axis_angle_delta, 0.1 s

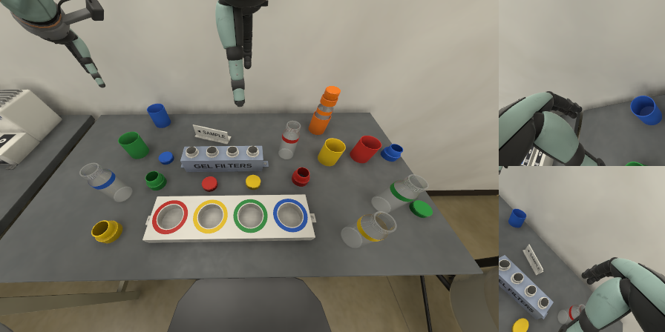R 405 13 327, 0 0 -100, 100 0 0, 81, tips 13 -10 103, 18 89 104, 3 90 105. L 590 375 242, 0 0 -100, -77 -64 0, 81, tips 13 10 103, 18 -89 104, 3 -90 105. Base. Head 0 43. Camera 174 1 440, 59 0 -81, 0 -100 0

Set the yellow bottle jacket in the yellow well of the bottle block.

right position: 0.4 -1.0 -0.2; rotation: -0.13 0.10 -0.99 0.5; gripper: 7.7; thumb: 0.0 0.5 0.1; index: 0.0 -0.5 0.1; middle: 0.0 -0.5 0.0
left position: 0.6 -0.2 -0.5; rotation: -0.13 0.10 0.99 0.5; gripper: 7.7; thumb: 0.0 -0.5 0.1; index: 0.0 0.5 0.1; middle: 0.0 0.5 0.0
base: 0.0 0.0 0.0
